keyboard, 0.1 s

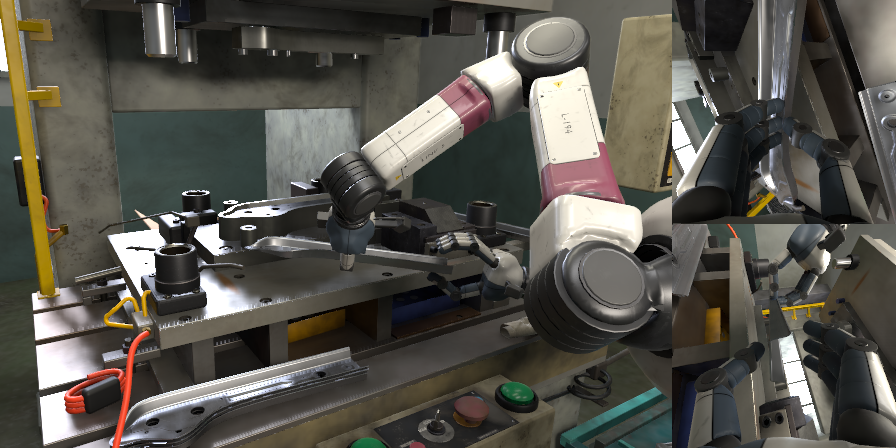R 201 329 916, -97 -22 7, 22 -98 -2, 45, tips 0 -32 145, 23 30 147, 0 30 147, -23 30 146. L 27 304 893, 0 68 73, -10 73 -68, 0, tips 0 7 144, 23 -9 146, 0 -7 147, -23 -6 147. Camera 380, 0 27 96, 100 -1 0

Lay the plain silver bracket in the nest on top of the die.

R> d18 f2 s1 x1
